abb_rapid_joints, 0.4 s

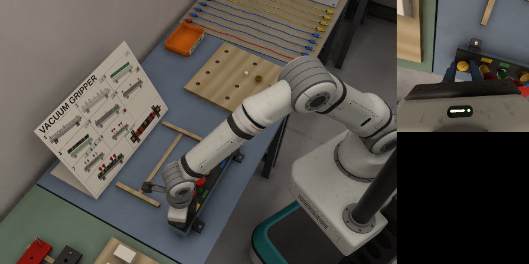R joints -76 41 94 0 45 27, 203 561 80, 0 0 -100, 76 -66 0, 33. Torso joints 489. Base. Camera -238 788 1177, 49 -32 -81, -54 -84 0
MoveAbsJ [-75.8,40.8,94.0,-0.4,45.2,27.0], vmax, fine, tool0;
g_MoveTo 32.5;
Set_torso [488.5];
Set_base [0.0,0.0,0.0];

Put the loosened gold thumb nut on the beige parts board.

MoveAbsJ [-75.8,40.8,93.9,-0.4,45.4,63.9], vmax, fine, tool0;
